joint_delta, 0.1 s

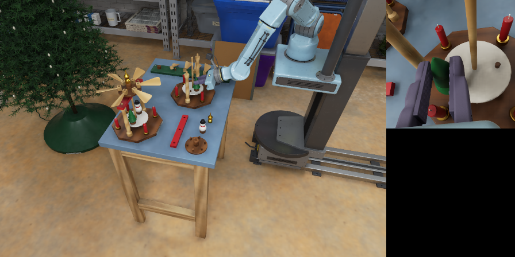R joints -68 53 -17 105 -128 53 -30, 524 428 874, 93 5 -36, 5 -100 0, 19. Torso joints 488. Base. Camera 261 1422 1580, 20 -68 -71, -96 -27 -2

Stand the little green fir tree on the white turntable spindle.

R509506500486500491497481 B500500500
